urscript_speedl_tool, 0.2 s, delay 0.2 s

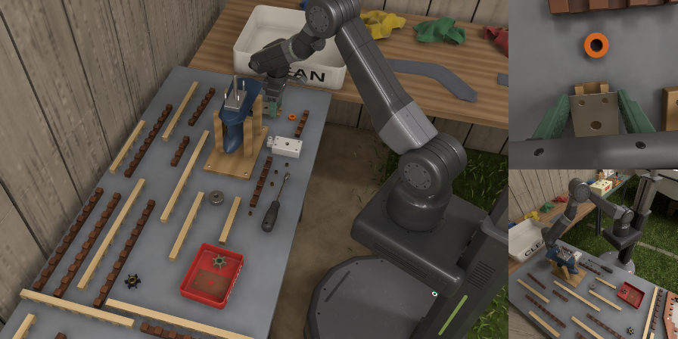R 79 1089 1271, 1 100 0, -33 0 -95, 58. Base. Camera 1115, 0 74 67, 100 0 0

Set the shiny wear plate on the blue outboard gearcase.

speedl(in_tool([0.005, 0.000, -0.064, 0.00, 0.00, 0.00]), a=5)
rq_move(145)
set_base([0.000, 0.000, 0.00])
